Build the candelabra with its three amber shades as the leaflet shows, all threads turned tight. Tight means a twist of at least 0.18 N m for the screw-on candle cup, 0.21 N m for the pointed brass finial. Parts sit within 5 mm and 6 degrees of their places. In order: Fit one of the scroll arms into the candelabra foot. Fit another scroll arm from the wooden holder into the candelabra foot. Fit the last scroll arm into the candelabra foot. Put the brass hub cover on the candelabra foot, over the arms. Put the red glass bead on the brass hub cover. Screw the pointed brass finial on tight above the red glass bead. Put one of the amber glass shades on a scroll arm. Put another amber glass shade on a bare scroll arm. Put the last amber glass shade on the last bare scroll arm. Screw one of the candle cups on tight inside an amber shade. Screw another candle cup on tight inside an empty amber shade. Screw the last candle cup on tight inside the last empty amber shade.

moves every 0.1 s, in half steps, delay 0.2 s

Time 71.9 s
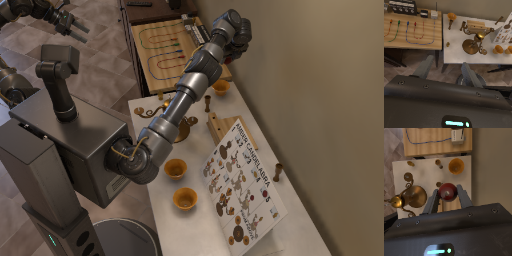C546 R536732572481590539590500543042e508683493 L386713593574567506507500400070e286695558

R503496494 L503498494 B471501455
B463502441
R503494486 B458503433
L502496496 B457503434
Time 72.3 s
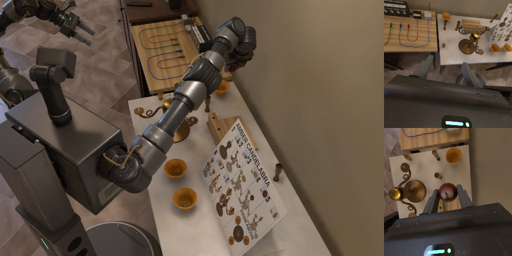C546 R540732559484590540593500537042e508683481 L391714589575567501501500400070e290694560

B459502439
B467502451
L496502504 B477501466
R502500504 B489501484
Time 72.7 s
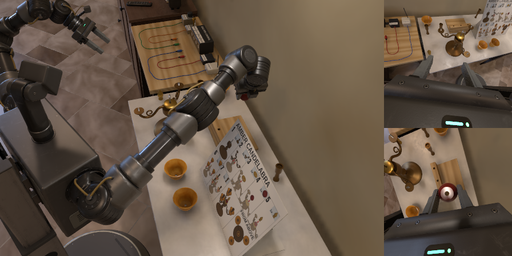C546 R549732514492590543598500519042e503683444 L409713572573567487482500402070e303694564

R501504508 L500502504
R499504510498500500500
hold
hold
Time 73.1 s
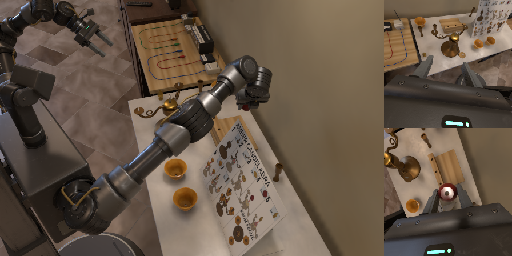C546 R550731499495590544599500512042e499683433 L413713566572567483476501403070e307694564

hold
hold
L502502502
hold
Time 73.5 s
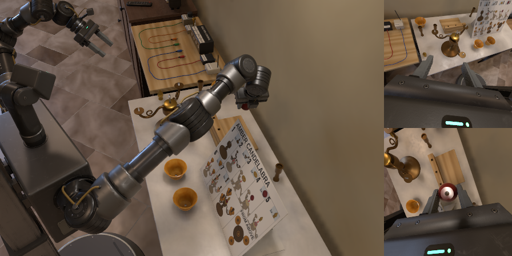C546 R549732500495590543599500513042e499683434 L412713566573567483476500403070e307695564

R500498500
hold
R494500501 B500500500
R479502510500498500500
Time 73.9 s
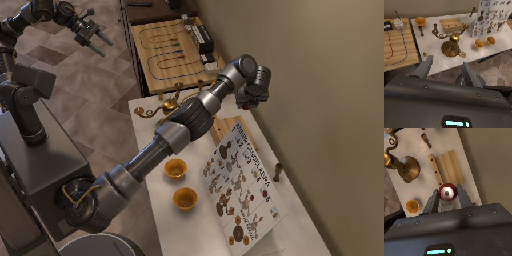C546 R549732501495590543599500513042e499683433 L413713567573567483476500403070e307695564

R458504522500496500500e504484484
R436504534500494500500e509482475
R420504540500492500500e511482471
R407506547500492500500e506488484
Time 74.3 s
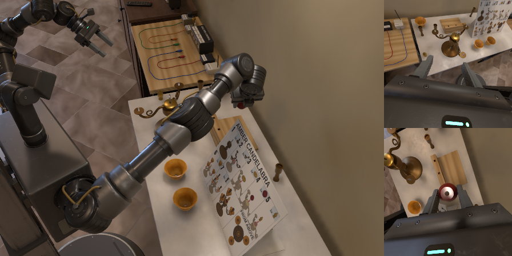C546 R544733504494590543599500514042e499682433 L413713567572567483476500403070e307695564

R402508553500490500500e501494494
R398510554502490500500e495498512
R398510554502490502500
R400508552500492502500
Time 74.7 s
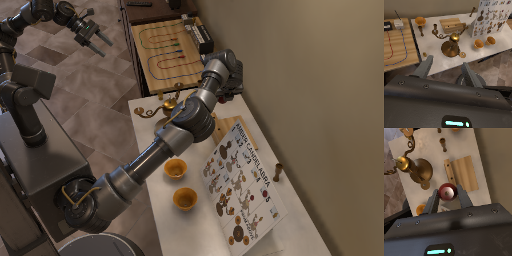C546 R525734514492590542598499520042e500679429 L413713567573567483476500403070e307694564

R402508553500492500500
R400508554500490500500
R400508552502490500500
R403508551502490500500
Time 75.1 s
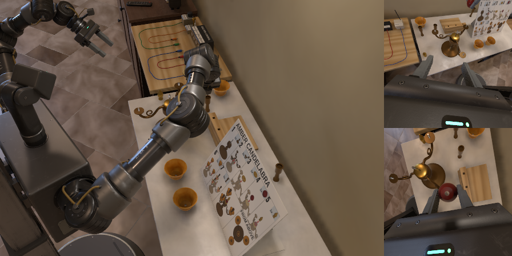C546 R505736525489590542597500526042e496680434 L413713567572567483476500403070e307695564

R409508547500492500500
R417506544500492502500
R430508539500494500500
R441514530500494500500
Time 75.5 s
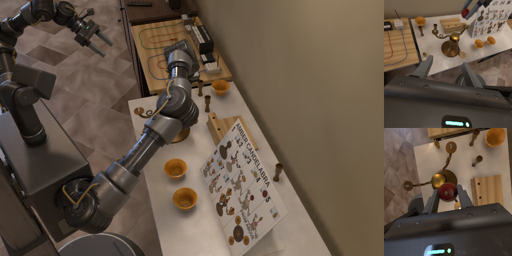C546 R486738535486590541595500532042e489680443 L413713567572567483476500403070e307695564

R458520522
R475528512
R489528505502498500500
R498522502
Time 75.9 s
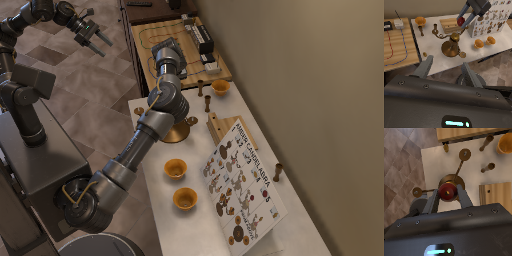C546 R475741541485590541594500535042e482682450 L413713567573567483476500403070e307695564

R500512500
R500506498
hold
hold
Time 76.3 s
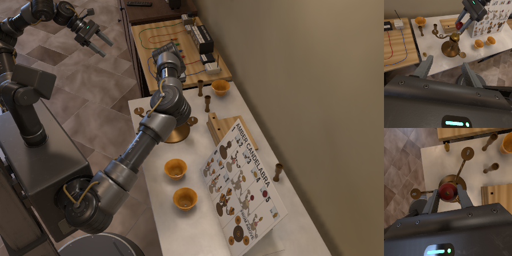C546 R474745542484590541593500536042e483685450 L413713567572567483476500403070e307695564

hold
R502508498
R504516498
R504520498
R502514500
